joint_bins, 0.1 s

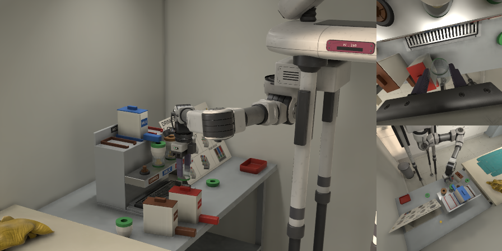R joints -83 94 99 132 93 81 129, 575 107 160, 0 0 -100, 3 -100 0, 47. Torso joints 663. Base. Camera -351 1713 878, 47 -84 -28, -87 -49 0

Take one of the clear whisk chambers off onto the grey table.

135 123 138 128 139 124 118 87 128 128 128 128
